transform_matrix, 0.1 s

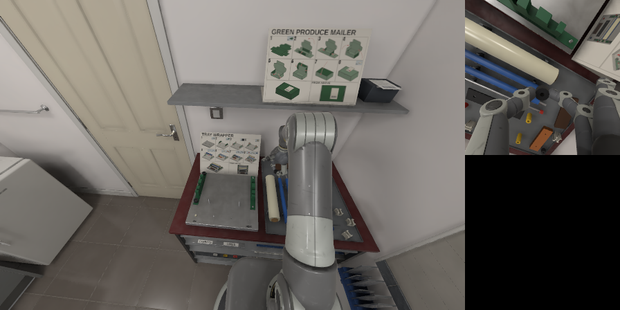R 670 -42 161, 0 2 -100, 89 45 1, 21, tips 0 -24 175, 30 107 171, 0 20 177, -30 97 176. Base. Camera 22 165 892, 72 7 -69, 10 -99 0
matrix: -0.452 0.892 0.000 0.670 0.892 0.452 0.018 -0.042 0.016 0.009 -1.000 0.161; gripper: 0.021; thumb: 0.000 -0.024 0.175; index: 0.030 0.107 0.171; middle: 0.000 0.020 0.177; ring: -0.030 0.097 0.176
base: 0.000 0.000 0.000

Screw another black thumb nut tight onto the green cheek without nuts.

matrix: -0.586 0.810 -0.003 0.674 0.810 0.586 0.018 -0.022 0.016 0.008 -1.000 0.159; gripper: 0.006; thumb: 0.000 -0.015 0.172; index: 0.030 0.108 0.170; middle: 0.000 0.005 0.172; ring: -0.030 0.096 0.176
